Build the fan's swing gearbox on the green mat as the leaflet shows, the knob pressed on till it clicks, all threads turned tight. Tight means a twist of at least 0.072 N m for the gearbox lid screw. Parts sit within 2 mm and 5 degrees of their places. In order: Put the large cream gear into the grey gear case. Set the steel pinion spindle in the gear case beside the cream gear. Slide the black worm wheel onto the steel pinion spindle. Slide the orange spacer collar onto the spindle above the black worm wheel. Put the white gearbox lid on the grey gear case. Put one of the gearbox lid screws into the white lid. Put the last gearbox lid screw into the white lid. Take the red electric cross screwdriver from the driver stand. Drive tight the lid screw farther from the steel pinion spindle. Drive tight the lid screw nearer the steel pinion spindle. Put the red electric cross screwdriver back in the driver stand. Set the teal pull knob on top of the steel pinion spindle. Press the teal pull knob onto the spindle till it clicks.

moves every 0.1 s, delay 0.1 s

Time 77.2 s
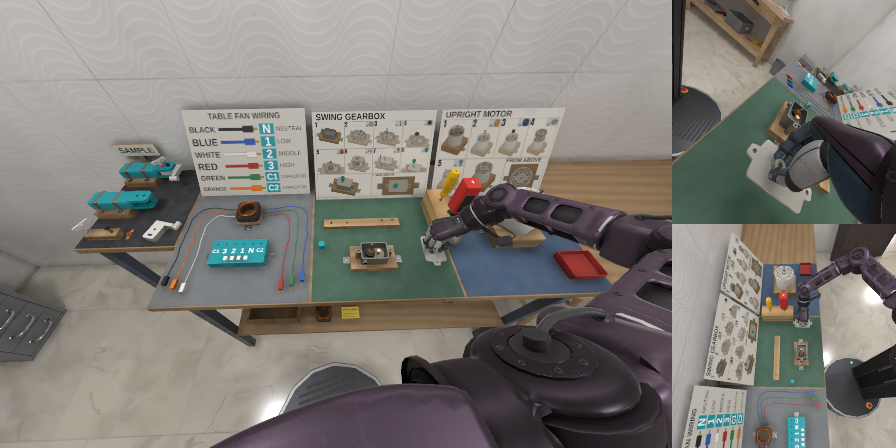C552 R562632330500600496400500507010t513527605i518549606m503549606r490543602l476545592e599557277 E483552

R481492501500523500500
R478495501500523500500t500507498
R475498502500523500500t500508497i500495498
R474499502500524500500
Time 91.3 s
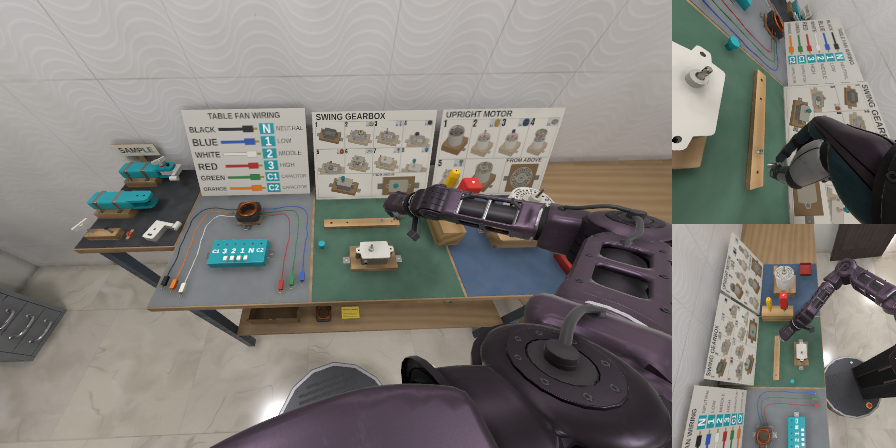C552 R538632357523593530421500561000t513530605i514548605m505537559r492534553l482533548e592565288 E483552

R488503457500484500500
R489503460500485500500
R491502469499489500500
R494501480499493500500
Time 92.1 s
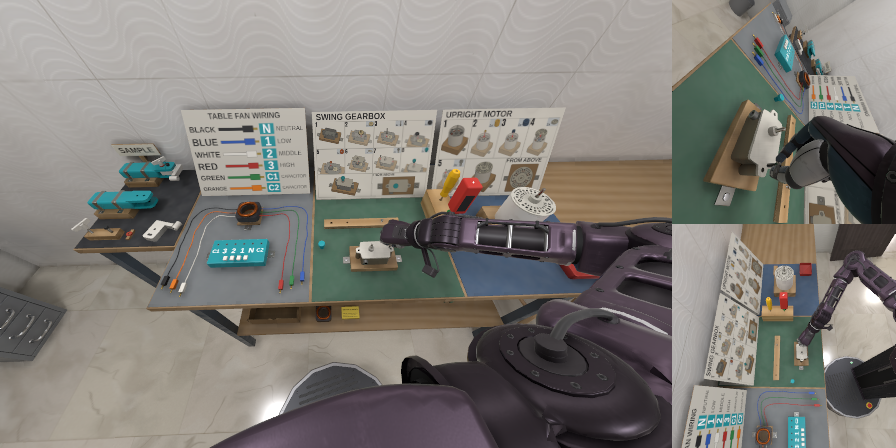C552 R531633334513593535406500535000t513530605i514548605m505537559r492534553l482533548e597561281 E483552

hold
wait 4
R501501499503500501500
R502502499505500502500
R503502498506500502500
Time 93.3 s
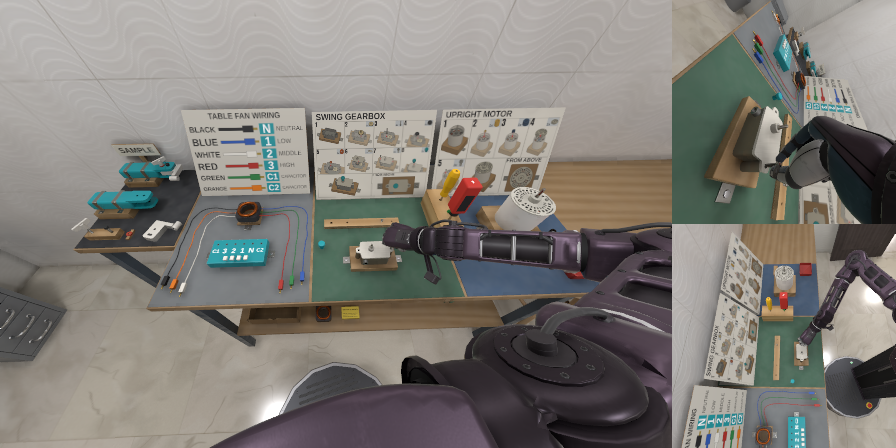C552 R533634334511590542407495535000t513530605i514548605m505537559r492534553l482533548e598561279 E483552

R499502500i500497499m500500499r500500499l500500499
R499501500
hold
R499501499
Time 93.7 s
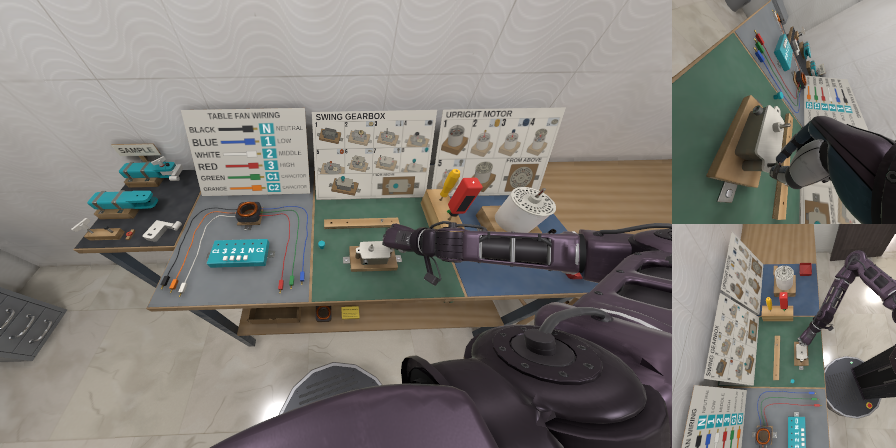C552 R533635334511590542407495535000t513530605i513548605m505537559r492534552l482533547e598562279 E483552

R499502499
R499502499
R499502500
hold
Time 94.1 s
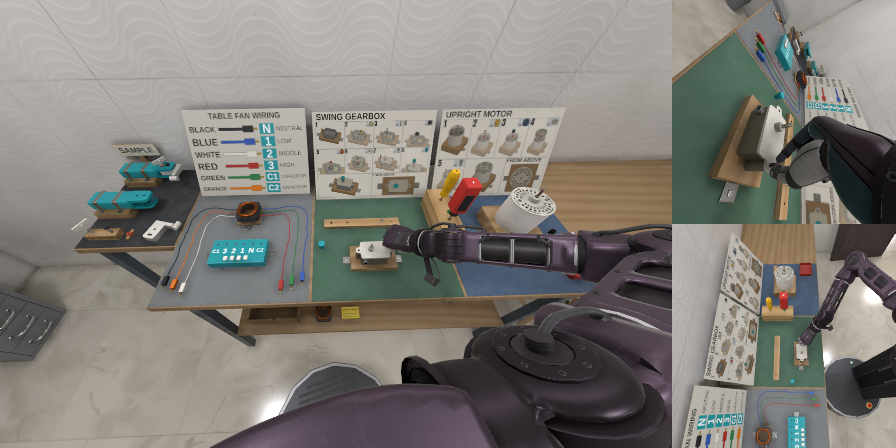C552 R533636334511590542407495535000t513530605i513548605m505537559r492534552l482533547e598562279 E483552

hold
R499500499
hold
hold
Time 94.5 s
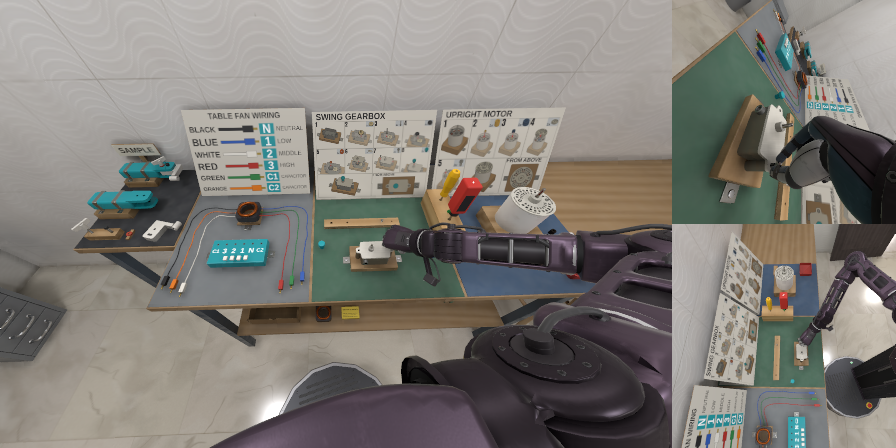C552 R533636334511590542407495535000t513530605i513548605m505537559r492534552l482533547e598562279 E483552

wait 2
R499501500t502509497i501492497
R499502500
Rt500503499i500497499
Rt499498500i500502500
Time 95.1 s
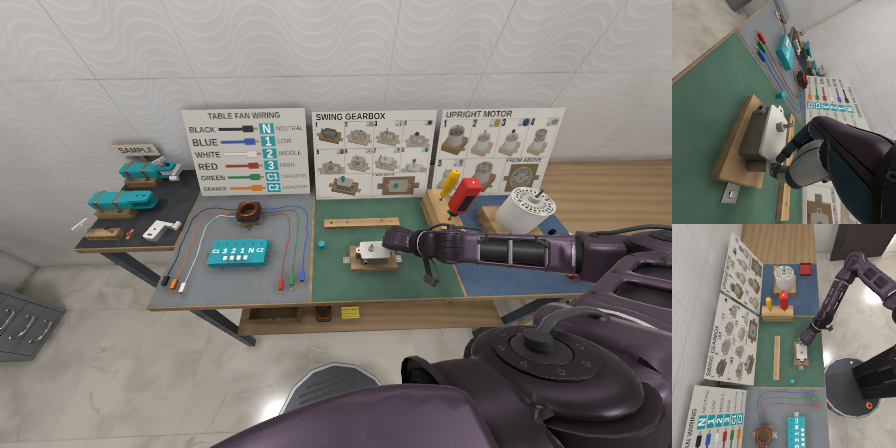C552 R533637334511590542407495535000t514531604i513547605m505537559r492534552l482533547e598563279 E483552

Rt499496500i499504500
Rt500495500i500505500
Rt500496500
Ri500503500m500500502r500500502l500500501
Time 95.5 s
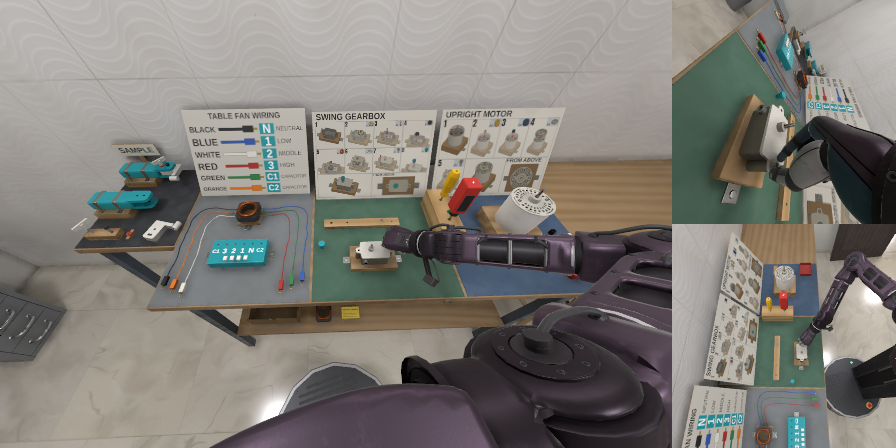C552 R533637334511590542407495535003t513528604i513550605m505537559r492534552l482533547e598563279 E483552

hold
R499499500l500500501
R499495499m500500502r500500502l500500501
R499489500t500499500l500500501
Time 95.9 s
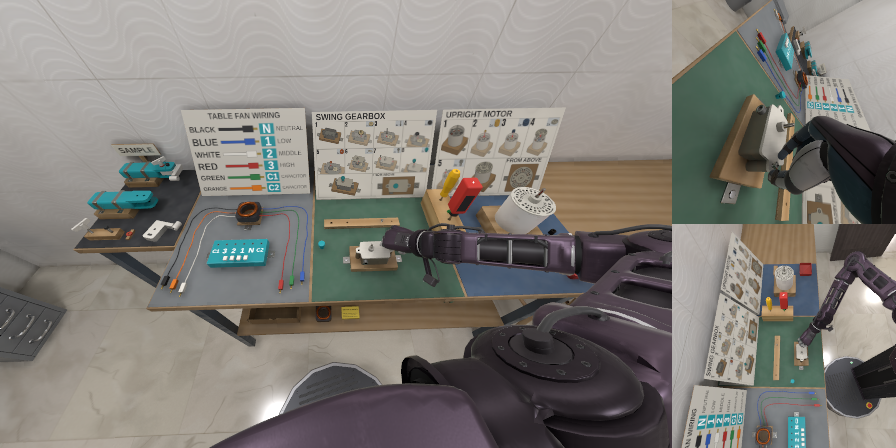C552 R533637334511590542407495535008t513525604i513554605m505537561r492534554l482533548e598563279 E483552

R499481505500502500500i500501500l500500501
R497478513499505500500l500500501
R496490528498511500500
R494506541497516500500
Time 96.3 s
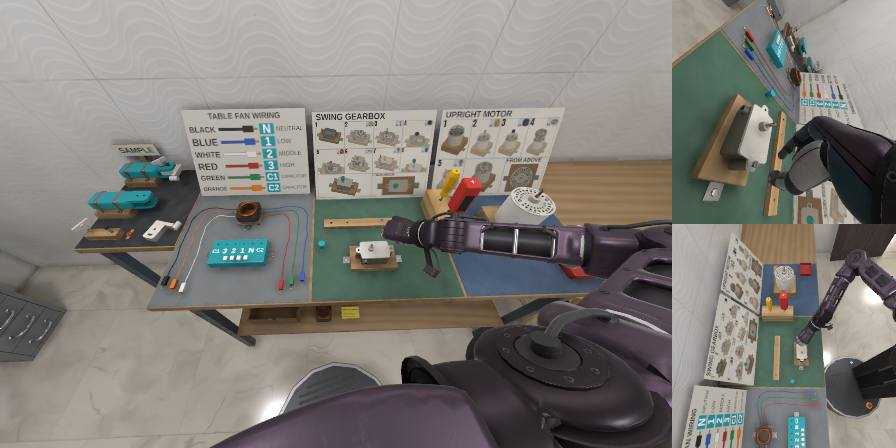C552 R533630338513590541408495540009t513524604i513555605m505537562r492534555l482533549e598560279 E483552

R493516548497519500500e477521531
R494517548497519499500e473522531
R494516545498517499500e473520528
R495515537498515499500e474519523
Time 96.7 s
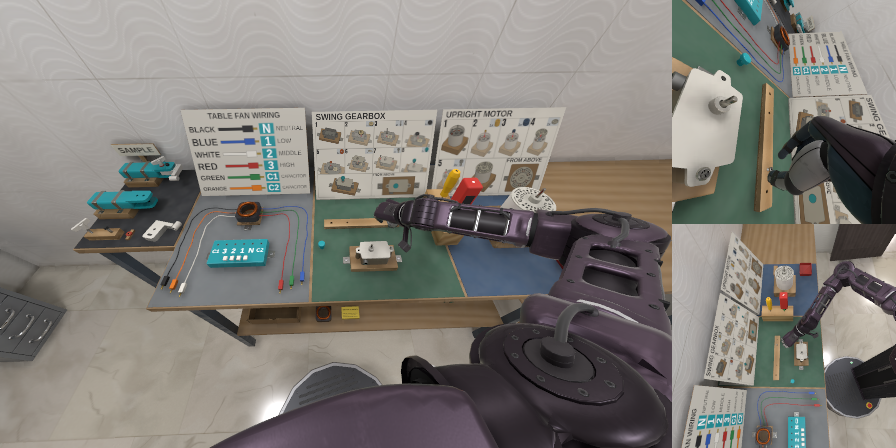C552 R531636356523592531422498562009t513524604i513555605m505537562r492534555l482533549e590568290 E483552

R496510527499511500500
R497506517499508500500
R499503508
hold
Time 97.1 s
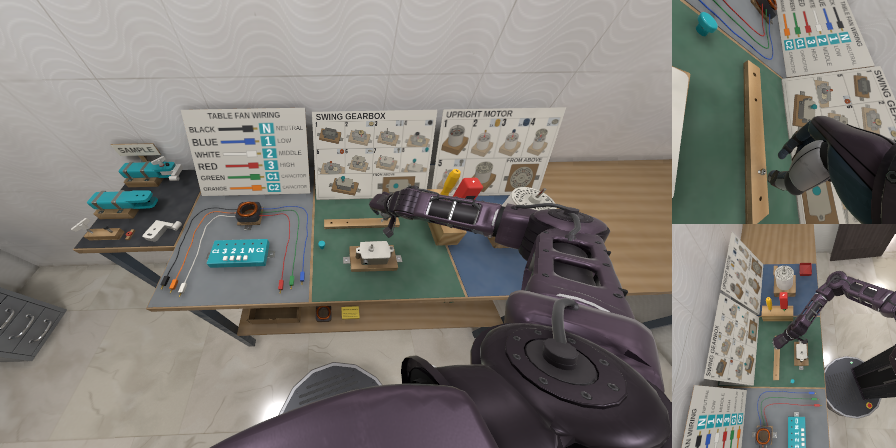C552 R530640367527593525431500573009t513524604i513555605m505537562r492534555l482533549e582574297 E483552

hold
hold
R499499499
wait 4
R501504501
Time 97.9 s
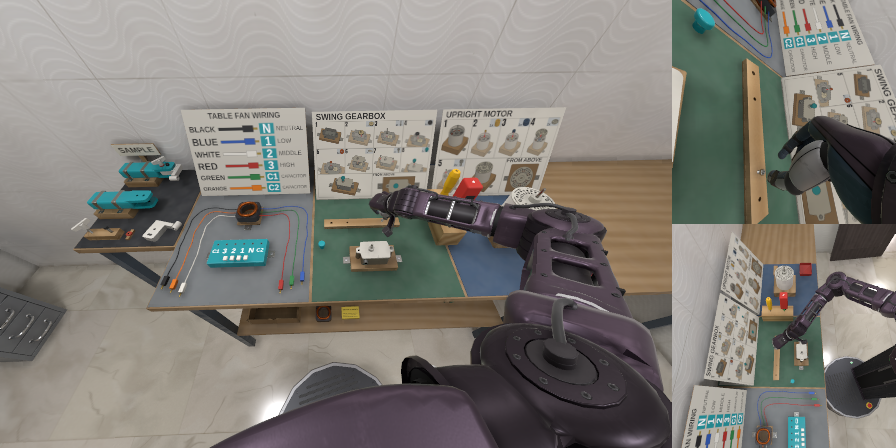C552 R530640367527593526432500573009t513524604i513555605m505537562r492534555l482533549e581574298 E483552

R502510502
R504516504
R504519505
R504517504
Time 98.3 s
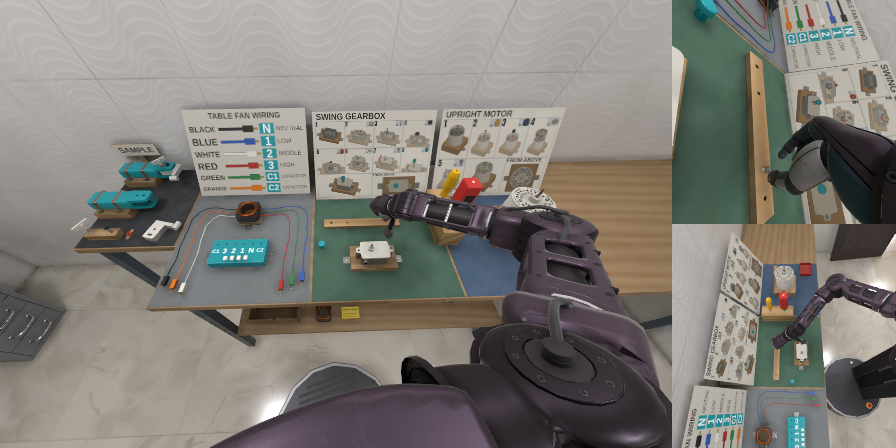C552 R531644369527593526432500573009t513524604i513555605m505537562r492534555l482533549e580576298 E483552

R503512502
R501505501
hold
hold
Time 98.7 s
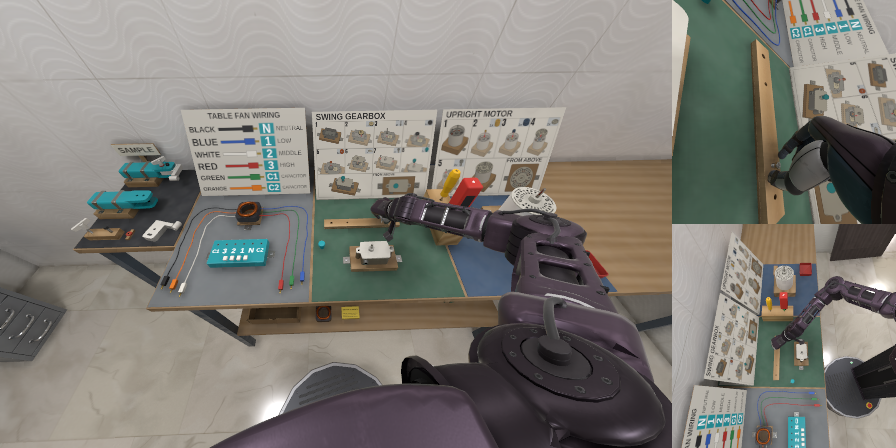C552 R533649370527593526432500573009t513524604i513555605m505537562r492534555l482533549e578578298 E483552

R500500499t500505500i500496500
hold
Rt500505500i500496500
Rt500505500i500496500
Rt500505500i500496500
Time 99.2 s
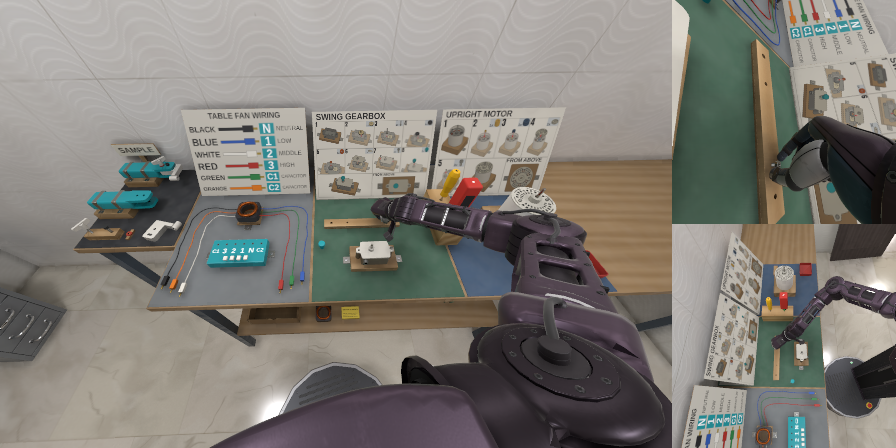C552 R533649370527593526432500573003t512528605i513551605m505537562r492534555l482533549e578578298 E483552

Rt500505500i500495500
Rt500502499i500498499
Rt501504498i501496498m500500499r500500499
Rm500500498r500500498l501500499
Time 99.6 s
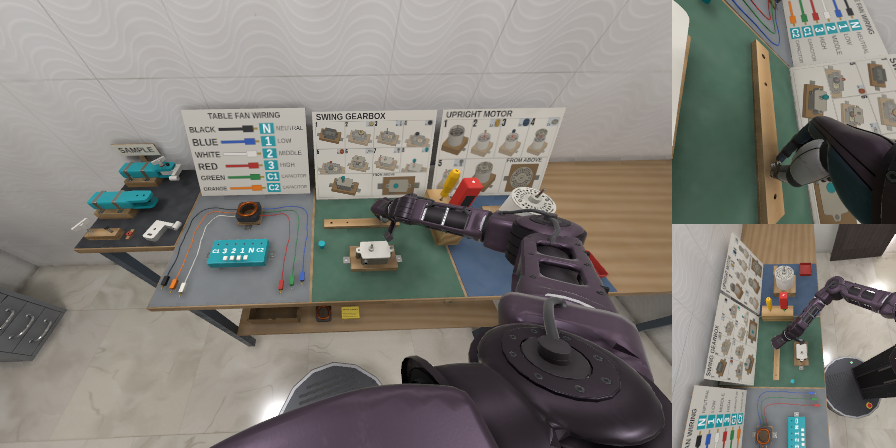C552 R533649370527593526432500573000t512531605i513549606m505537562r492534555l482533549e578578298 E483552

Rt501505499i501495499l501500498
Rm500500498r500500498
hold
hold
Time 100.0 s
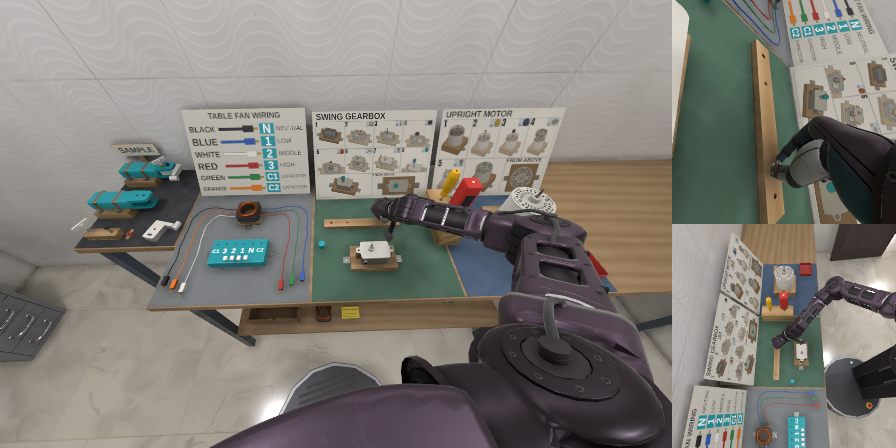C552 R533649370527593526432500573000t513531605i513549606m505537560r492534553l482533548e578578298 E483552

hold
R499494499
R499486499
R498473499
R497465496
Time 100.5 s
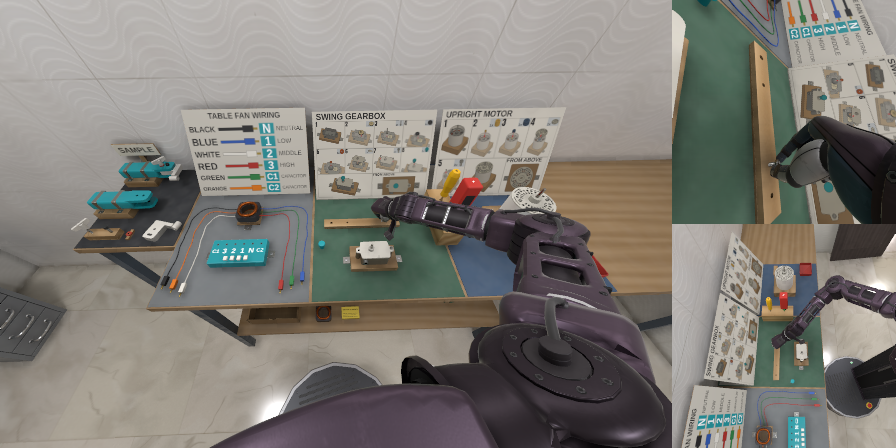C552 R533647370527593526432500573000t513531605i514549606m505537559r492534552l482533547e579577298 E483552

R494465490500496500500
R490472483500492500500
R485483475500487500500
R482493470500483500500
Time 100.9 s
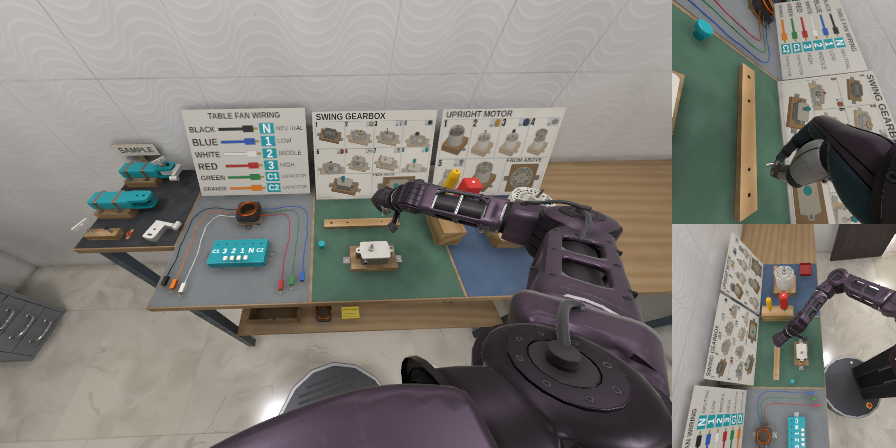C552 R530633366526593527428500569000t513531605i514549606m505537559r492534552l482533547e584571296 E483552

R480499466500481500500
R479501463499481500500
R479502463499481500500
R479502464500480500500
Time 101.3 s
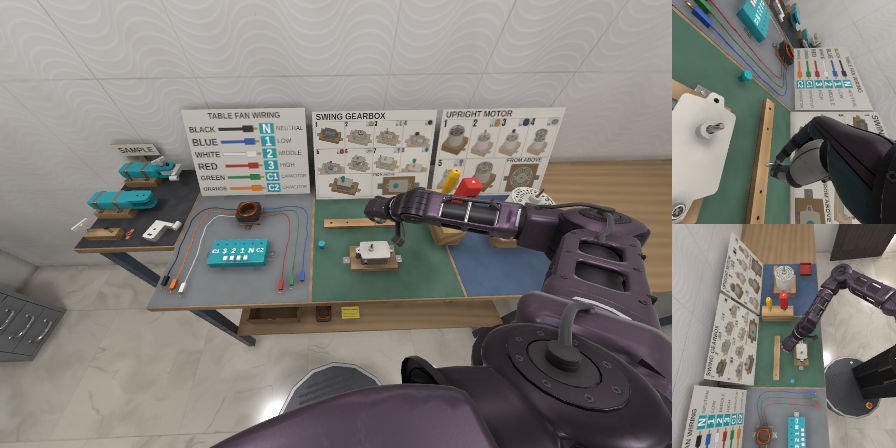C552 R523632353518593533413500549000t513531605i514549606m505537559r492534552l482533547e587569293 E483552

R479502464500481500500
R480502466500482500500e502496499
R484502473499486500500
R489500483499491500500
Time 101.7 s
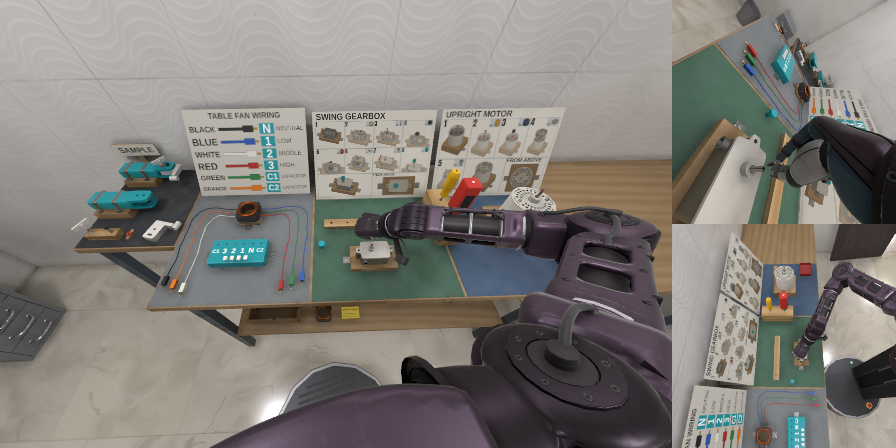C552 R514633339509592537403500524000t513531605i514549606m505537559r492534552l482533547e589568292 E483552

R494500491
R497500496500498500500
R499500499
hold
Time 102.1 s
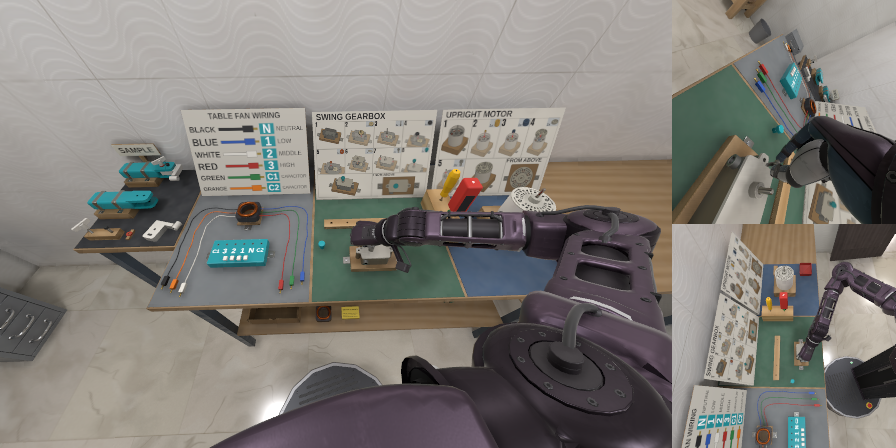C552 R511633334506593537401500515000t513531605i514549606m505537559r492534552l482533547e589568292 E483552

hold
hold
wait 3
R498501499500500502500
R497502499500500504500
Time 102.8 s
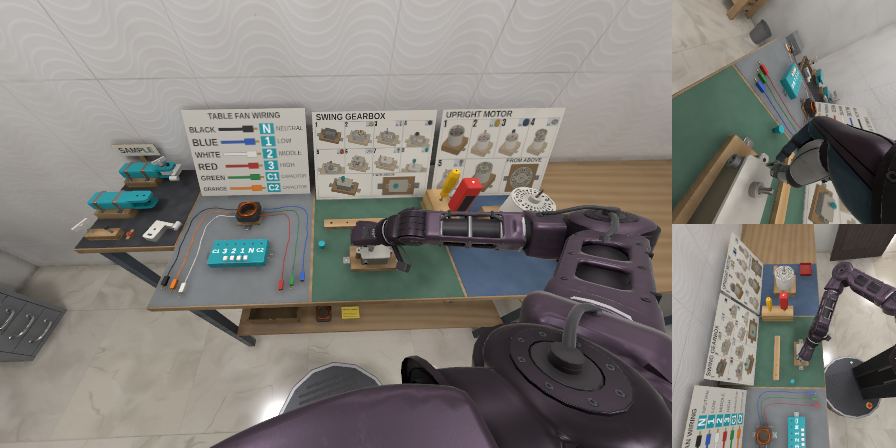C552 R511633334506593537401500515000t513531605i514549606m505537559r492534552l482533547e589568292 E483552

R497502499500500505500
R497502499500500504500
R498502499
R498503499
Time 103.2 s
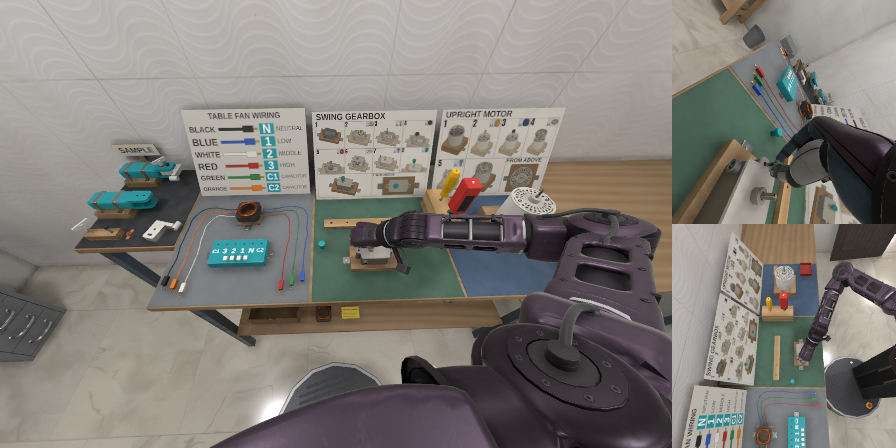C552 R510634334500593537401494515000t513531605i514549606m505537559r492534552l482533547e589568291 E483552

R499503499
R499502499
R499501500
R499501500
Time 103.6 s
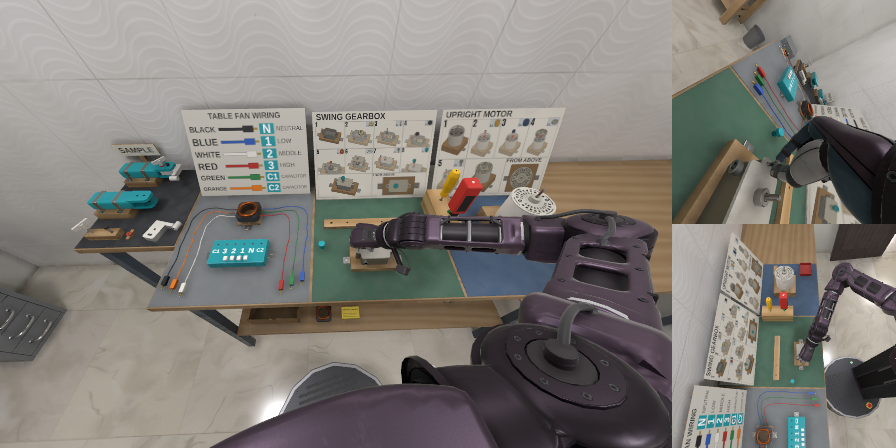C552 R510635334500593537401494515000t513531605i514549606m505537559r492534552l482533547e589569291 E483552

R499501500
R499502500
R499502499
R499502499
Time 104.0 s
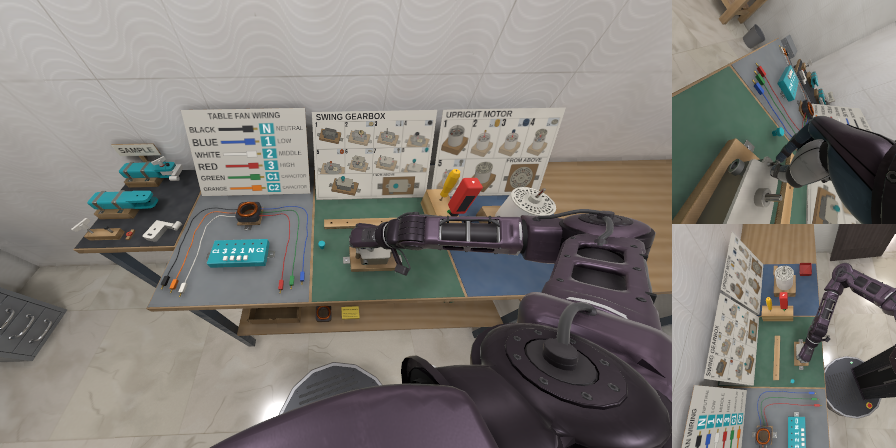C552 R510636334500593537401494515000t513531605i514549606m505537559r492534552l482533547e588569292 E483552

hold
hold
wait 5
R500501499
R500502499t500504499i500496499m500500499
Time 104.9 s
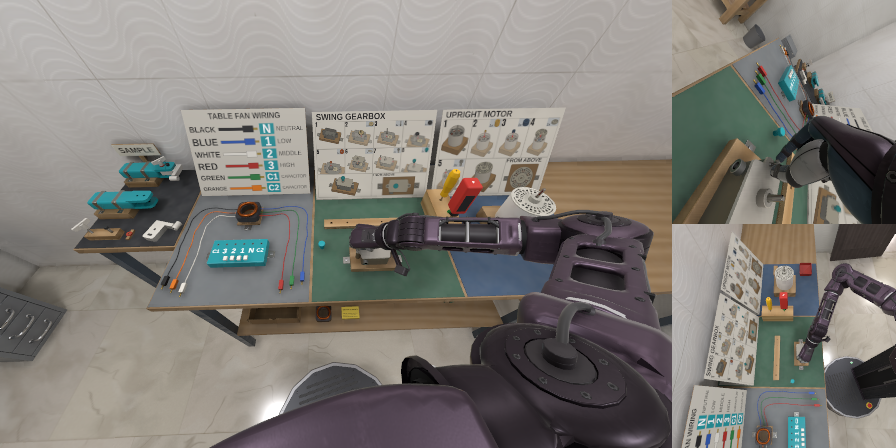C552 R510636334500593537401494515000t513531605i514549606m505537559r492534552l482533547e588570291 E483552

Rt500501500i500499500m500500499
R499501500t500499500i500501500m500500501
Rt500497500i500503500m500500501
Rt500495500i500505500
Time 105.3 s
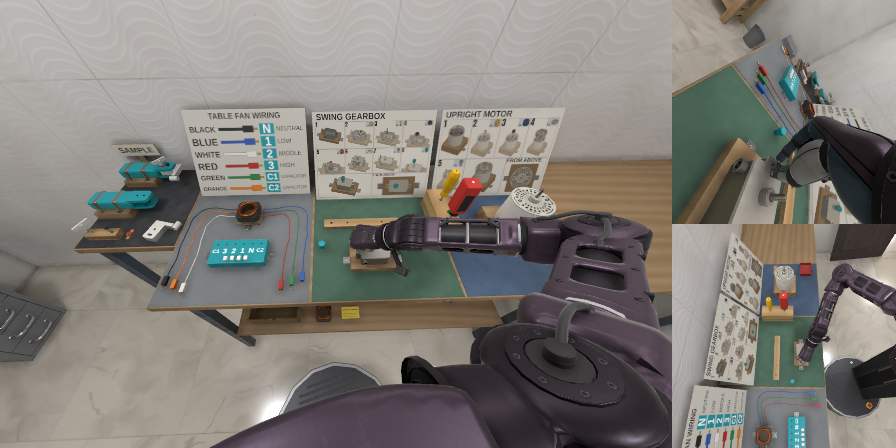C552 R510637334500593537401494515000t512530605i513550606m505537559r492534552l482533547e588570291 E483552

Rt500493500i499505500m500500501r500500501l500500501
Ri499502500m500500502r500500502
Rt501495500
R499499499r500500502l500500502
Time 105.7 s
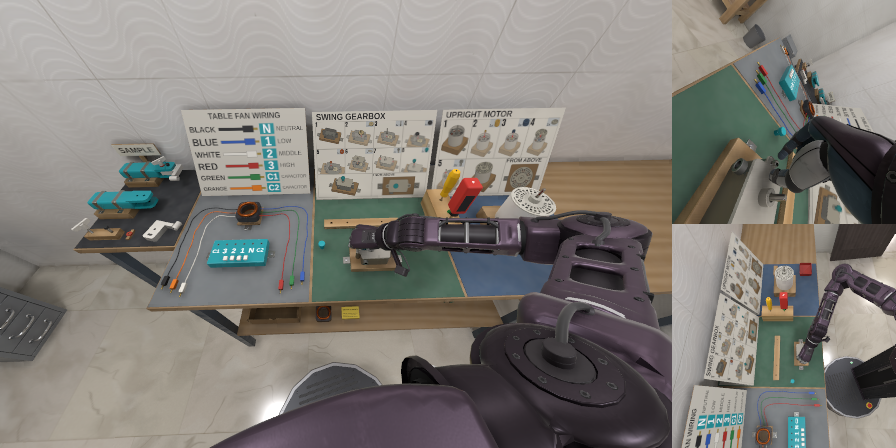C552 R510637334500593537401494515007t512525605i513554606m505537561r492534553l482533548e588570292 E483552

R499494499m500500501
R500486500500501501500t501493499i500505499
R503475501500503501500t500484500i500517500
R509467503499507501500t500481500i500521500
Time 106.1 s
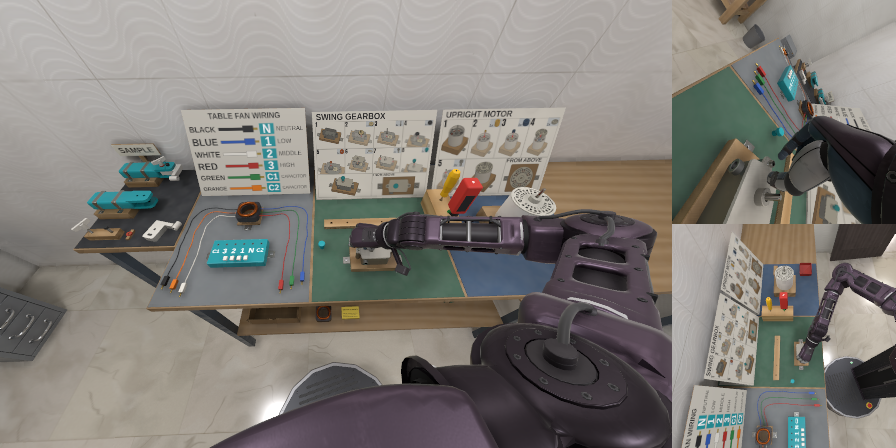C552 R510634334500593537401493516011t513522604i513555606m505537562r492534555l482533550e589569291 E483552

R520465508496517503500
R530468512494525505500
R535471514493530506500
R537472516493531506500
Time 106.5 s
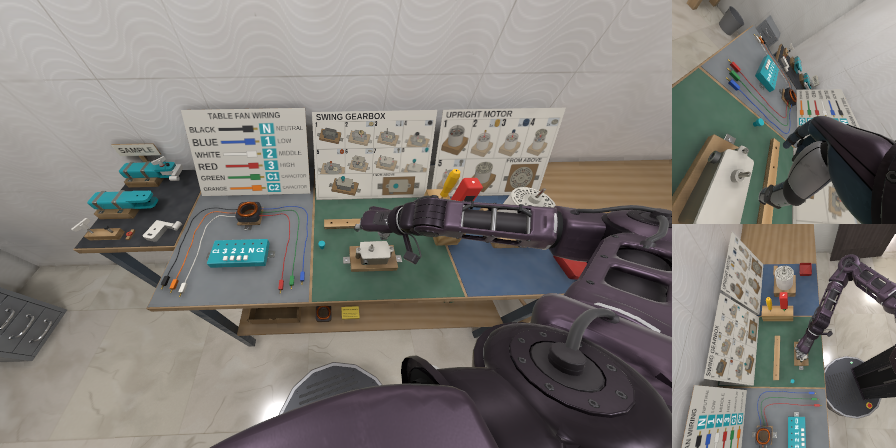C552 R518621337503595532407491537040t513504605i513575606m505537562r492534555l482533550e594562286 E483552

R536472516493531505500
R537471516493531505500
R537471515493531505500
R537473515493530506500
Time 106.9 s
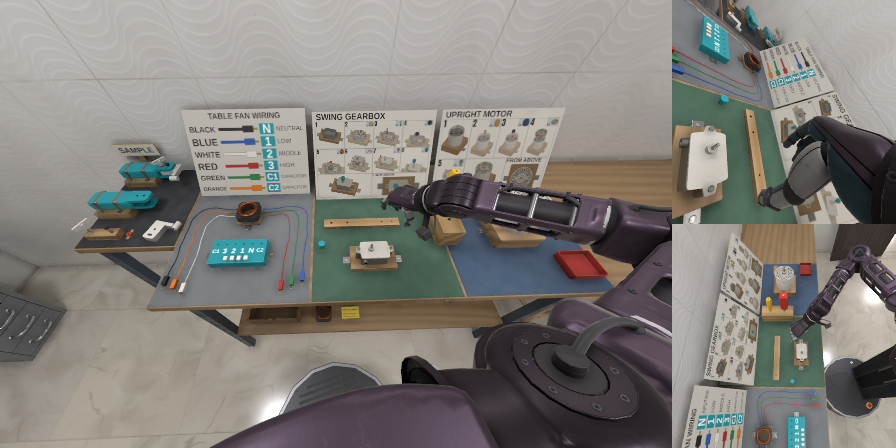C552 R532611343507597521429489570041t513503604i513575606m505537562r492534555l482533550e599555279 E483552

R538474516493530506500
R539476516493531505500
R540479516493530505500
R541483517493527504500
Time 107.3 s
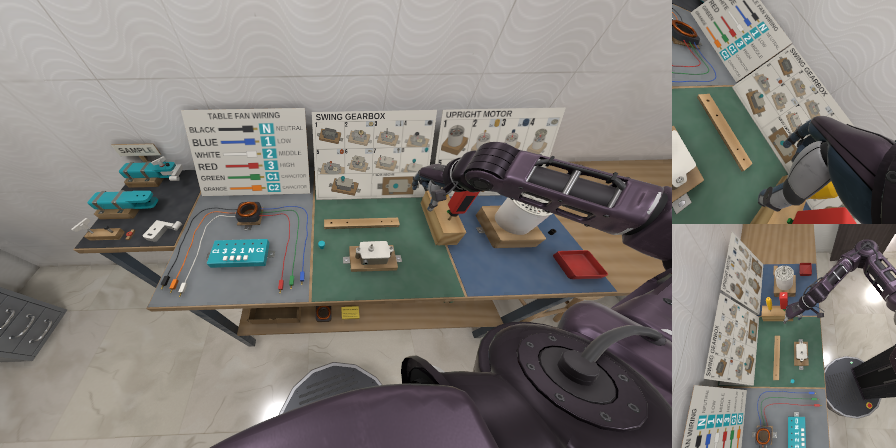C552 R550599349504600507472494596041t513503604i513575606m505537562r492534555l482533550e601551275 E483552

R544486518496517503500
R546489518
R546492517500501499500
R541497515
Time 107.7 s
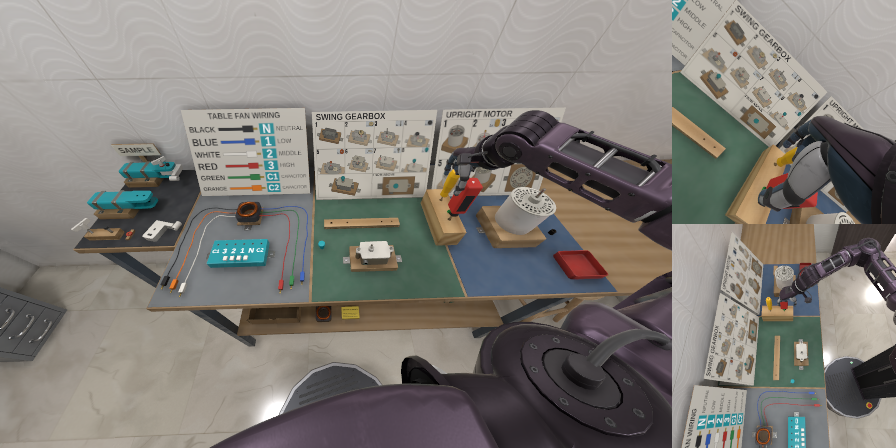C552 R568593356499600500498500600041t513503604i513575606m505537562r492534555l482533550e601550273 E483552

R529499512
R518500508
R507500503
R502500500
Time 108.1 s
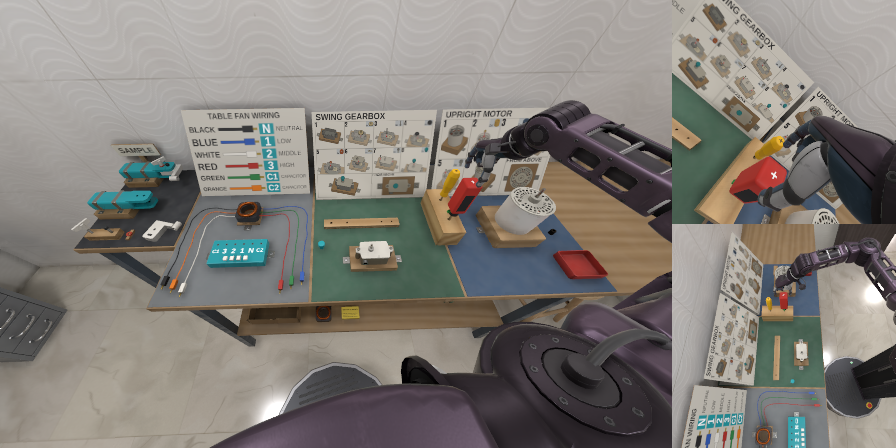C552 R581592361500600499498501600041t513503604i513575606m505537562r492534555l482533550e601550274 E483552

hold
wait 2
Ri500501500m500500501
Rt500497500i501504500m499501510r500499504l500499501
Rt500492500i503509500m498508527r499501521l501497511
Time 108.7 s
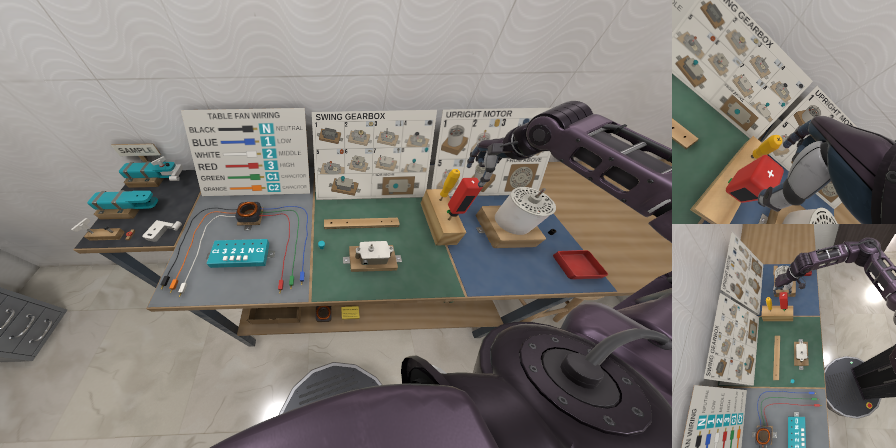C552 R582593362500600500498500600041t513503604i513576606m505537562r492534555l482533550e601550274 E483552

Rt500489499i505511499m498532539r497523542l499508532
Rt500490498i504509498m499550531r496546542l495535539
Rt500494499m500538516r498553524l493553524
Rm500522501r500532505l495543505
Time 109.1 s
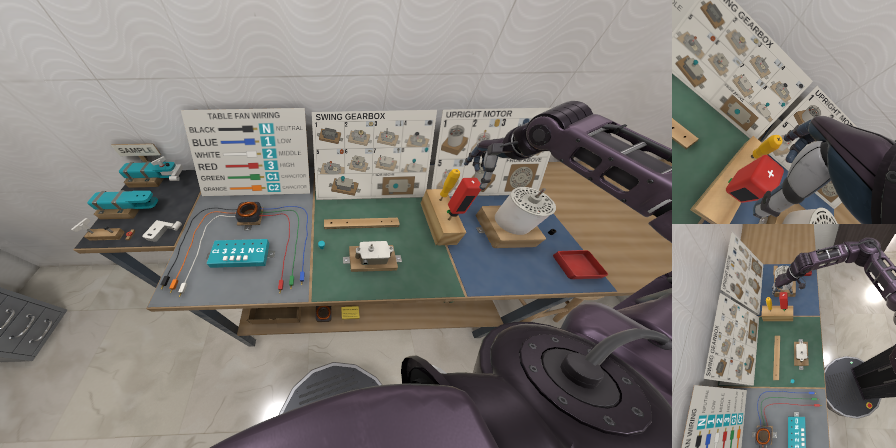C552 R582593362500600500498500600071t513492604i517587605m503564603r489553598l481540583e601550274 E483552

Rm500510499r501517498l499523495
hold
Rl500504498
R498503499t500512501i500484501m500487500r500489500l500495503
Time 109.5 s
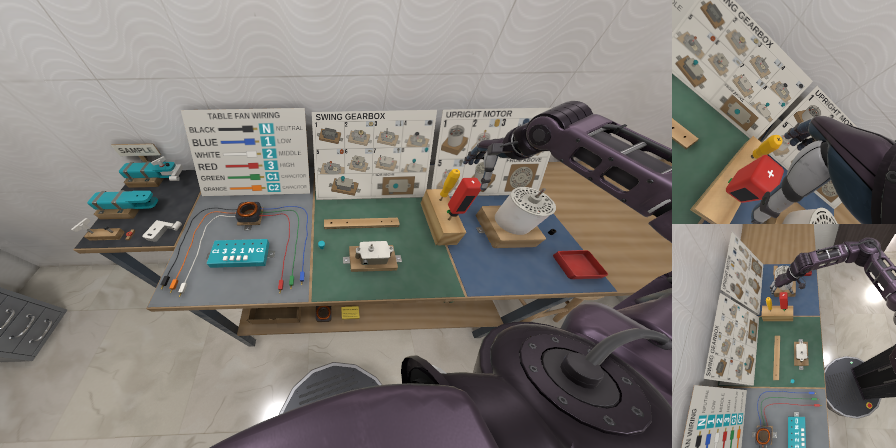C552 R582593362500600500498500600081t513489603i518589604m503588605r489588603l477584588e601550274 E483552

R498509499m500487500
R498517499t500513501i500492501m500488500r500489500
R499524499t500505500i500497500m500495500
R499528499501500501500t500504500i500496500m500499500r500496500l500496502
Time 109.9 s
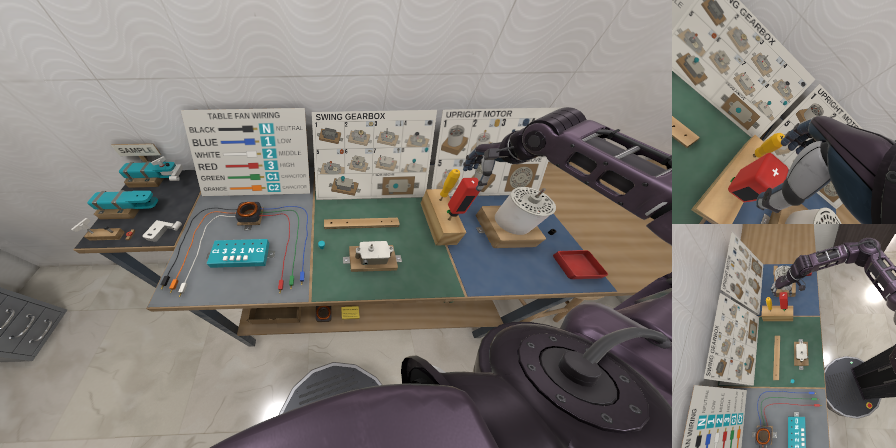C552 R582595361500600500498500600064t513500604i517575605m503578605r489579602l476580590e601550274 E483552

R499529500t500515500i500489500m500497500
R499527499t500508500i500497500
R498522499t500498500i500503500m500499500
R498514500t500492500
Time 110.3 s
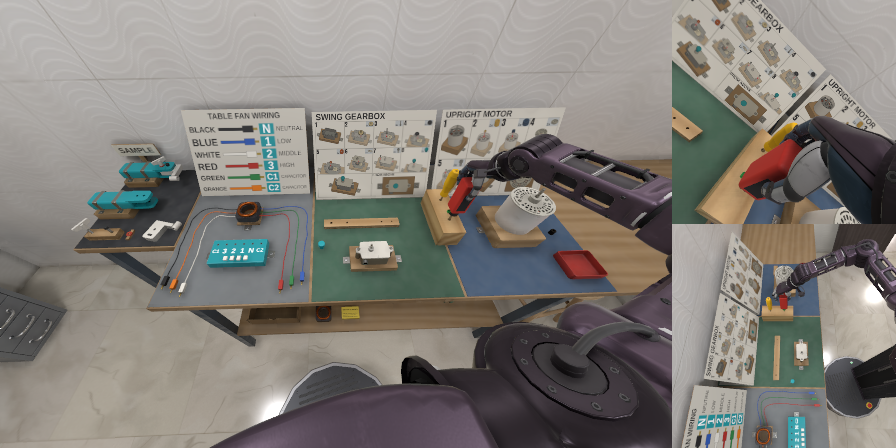C552 R582608361500600500498500600046t513512605i517568605m503573605r489574602l477575592e601551274 E483552

R498506500t500494500
hold
hold
Rt500504500i500495500m500495500r500496500l500496500
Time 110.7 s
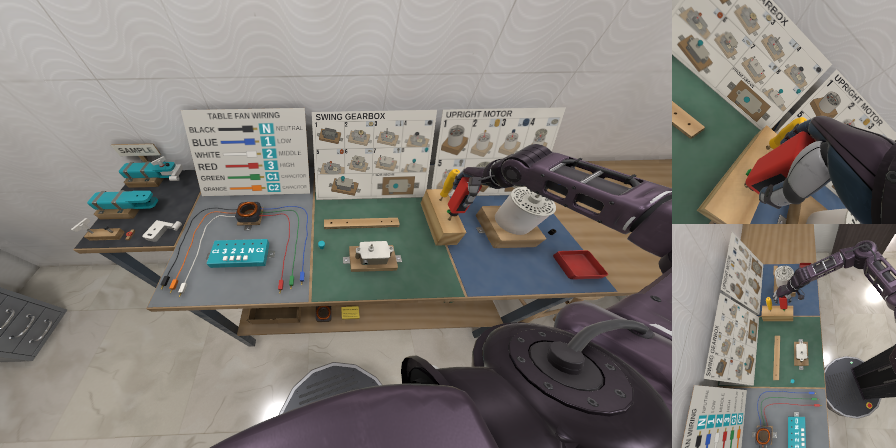C552 R582612361500600500498500600056t513505605i517574605m503574605r489574602l477575592e601552275 E483552

Rl500496500
Rt500504500i500495500m500495500r500495500l500497500
Rt500504500i500495500m500495500r500495500l500501499
Rt500504500i500495500m500495500r500495500l499502498
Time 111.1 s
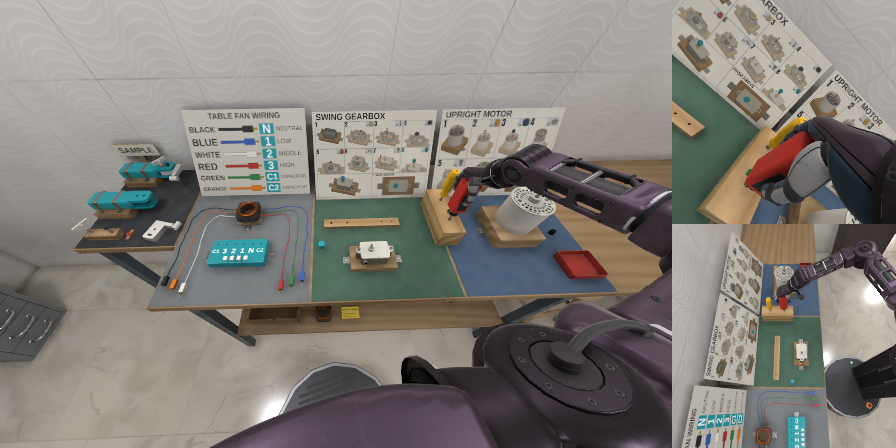C552 R582612361500600500498500600047t513509605i517568605m503568605r489570602l478568593e601552275 E483552

Rt500504500i500495500m500495500r500495500l499504498
Rt500504500i500495500m500495500r500495500l499507498
Rt500499500i500495500m500495500r500495500l500506499
Rt500509499m500498500r500495500l501500500
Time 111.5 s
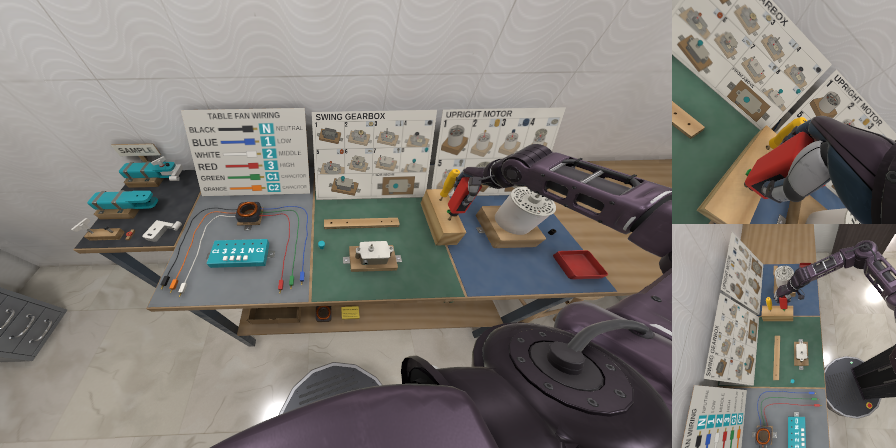C552 R582612361500600500498500600039t513511605i517563605m503563605r489564602l476574592e601552275 E483552

Rt502527493i500489497m500495498
Rt504542485i500482495m500492497r500495499l500497501
Rt504543482i500479493m500489496r501493498l500498500
Rt503543482i499475492m501486496
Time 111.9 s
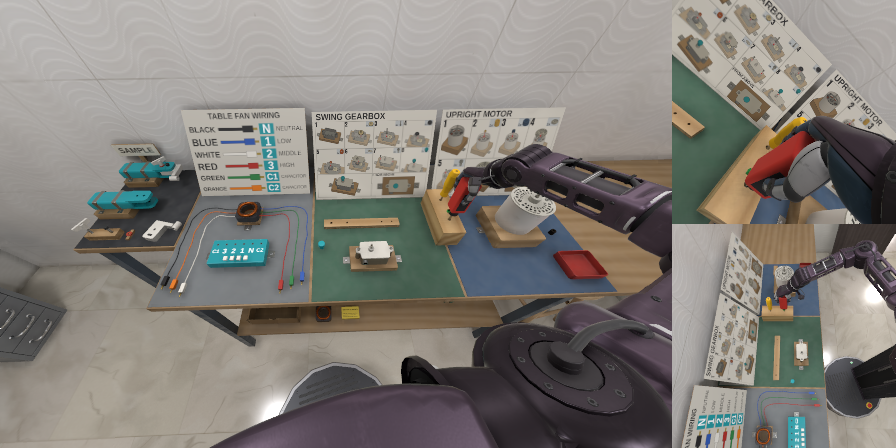C552 R582612361500600500498499600036t514514604i518563605m503563605r489562603l477572592e601552275 E483552

hold
Rl500499500
Rl500498500
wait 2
R499493500
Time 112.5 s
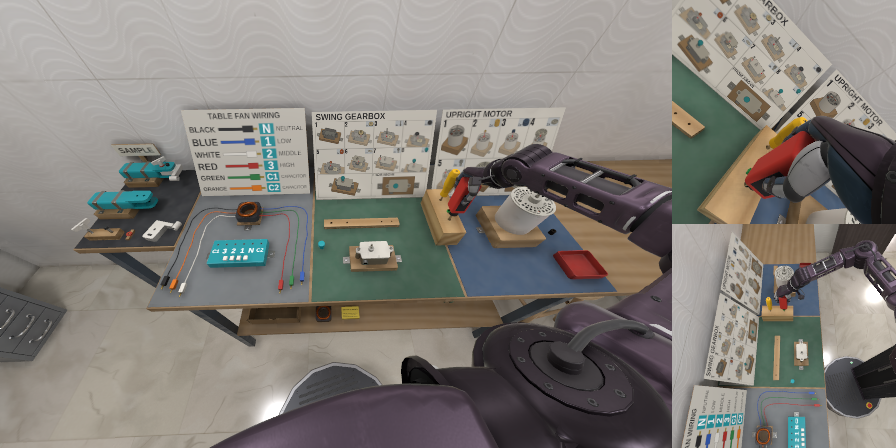C552 R582612361500600500498500600035t514514605i517563605m504562605r490562602l477569592e601552275 E483552

R499485500l500499500
R499471499
R499458499
R498452499
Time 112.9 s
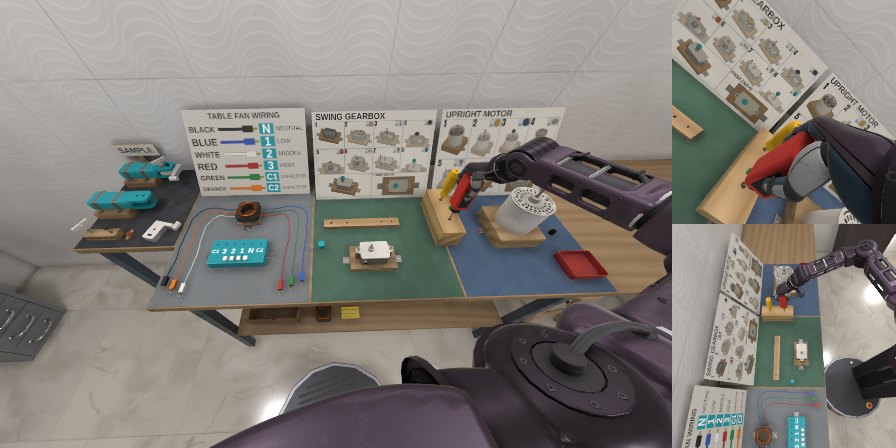C552 R582606361499600500498500600035t514514605i517562605m504562605r490562602l477568592e601551274 E483552

R495452498t502543481l500498500
R485460493500496500500
R473471487500491499500
R461486481500486499500
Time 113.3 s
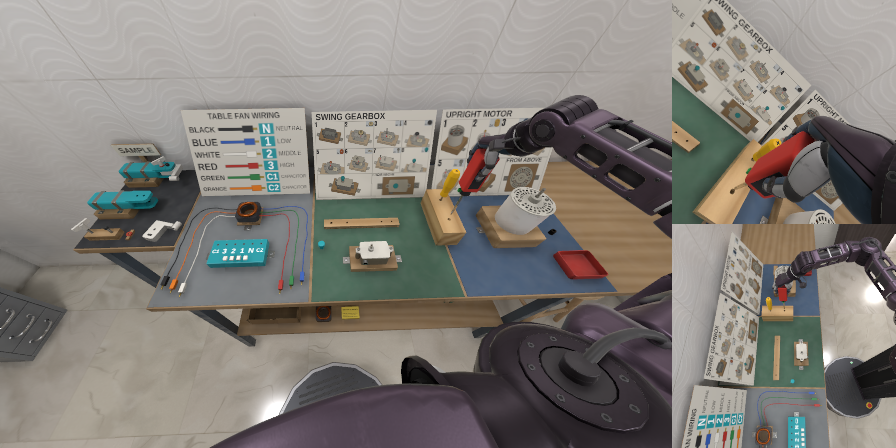C552 R580588360499600500496500600035t514514604i517563605m504562605r490562602l477566592e601549273 E483552

R452500477500483500500l500498500
R449507476500482500500
R448508476500482500500
R448508476500482500500t501542481l500498500
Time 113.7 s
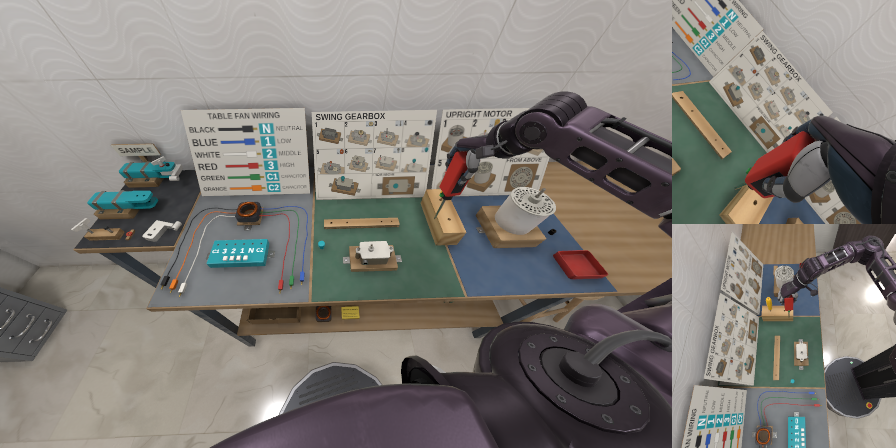C552 R562586352501600501474499597035t514514605i517563605m504562605r490562602l477565592e602548272 E483552

R447508475500482501500
R450508477499483501500
R455507479499485500500t501542482m500486495l500498500
R467505484500489500500
